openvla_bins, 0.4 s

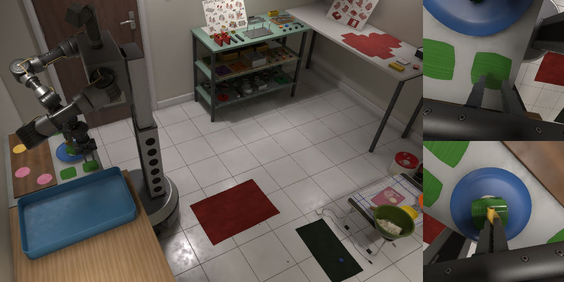R -810 -6 1908, -1 74 67, -98 -13 13, 3. L -670 100 1847, -1 74 68, 89 -30 33, 28. Base. Camera 1376, 1 -74 -67

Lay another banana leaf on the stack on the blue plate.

135 128 129 128 137 137 4 128 128 128 128 128 128 66 128 128 128
